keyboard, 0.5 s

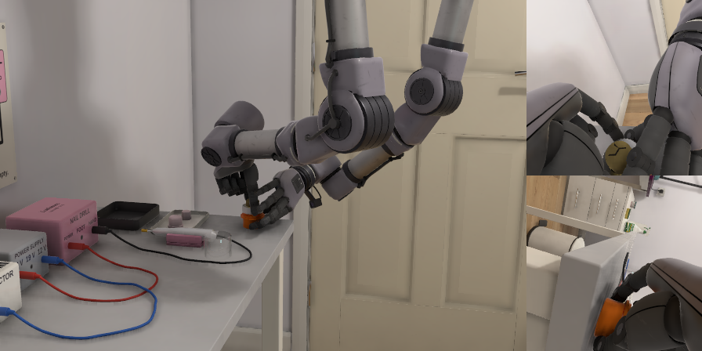R -25 438 1466, -90 40 -15, 15 -4 -99, 68, tips 20 36 125, 24 86 126, 5 153 102, -20 145 97, -43 118 91. L -26 409 1452, 20 98 7, 35 -1 -94, 26, tips 13 -18 124, 23 -73 125, 5 -45 63, -12 -43 56, -28 -39 51. Base. Camera 455, 0 23 97, 100 0 0

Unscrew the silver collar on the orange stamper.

R> x15 L> d2 w3 e44 z8 thumb 0 5 0 index 0 -6 0 middle 0 1 4 ring 0 1 4 little 0 1 4
